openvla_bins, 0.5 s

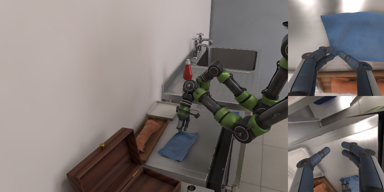R 348 28 1612, 1 90 44, 79 26 -56, 28, tips 0 -24 146, 12 22 146, -12 22 146. L 207 180 1430, -1 86 52, -54 43 -72, 10, tips 0 15 145, 12 -12 146, -12 -11 146. Base. Camera 856, -5 -89 -46

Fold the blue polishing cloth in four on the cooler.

128 128 128 128 128 128 57 128 128 128 128 128 128 128 128 128 128 130 130 128 126 127 75 128 129 127 128 126 127 128 127 127 128 128 128
